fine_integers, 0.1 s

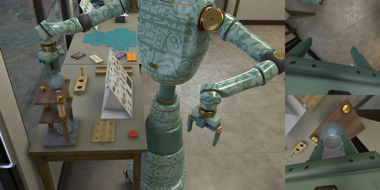R 552 -286 393, 0 0 -100, 96 29 0, 49. L 330 420 289, 0 0 -100, 0 100 0, 110. Base. Camera 1099 753 1051, -62 -53 -58, -67 74 3
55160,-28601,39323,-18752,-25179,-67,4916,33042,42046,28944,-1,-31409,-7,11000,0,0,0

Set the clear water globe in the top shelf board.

55036,-28304,39026,-18846,-25145,-163,3912,33013,42037,28955,-1,-31415,-7,11000,-3,-4,0
